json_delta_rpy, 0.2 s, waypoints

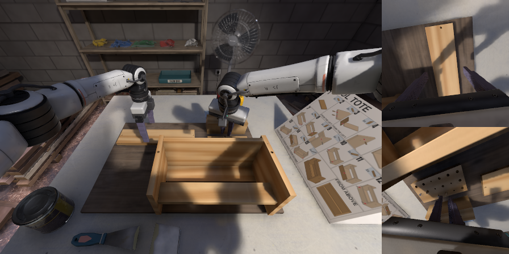R 597 -152 93, 26 -16 -95, 50 86 0, 18. L 632 190 71, 0 0 -100, 100 0 0, 114. Base. Head 0 43. Camera 153 0 532, 73 0 -68, 0 -100 0

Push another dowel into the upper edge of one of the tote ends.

{"right": {"position": {"x": 0.0, "y": 0.0, "z": -7.0}}, "left": {"position": {"x": 0.0, "y": 0.0, "z": -13.0}, "rotation": {"roll": 0.0, "pitch": -0.1, "yaw": 0.0}}, "base": {"forward": 0.1, "left": 0.0, "turn_left": 0.0}, "head": {"pan": 0.1, "tilt": 0.0}}
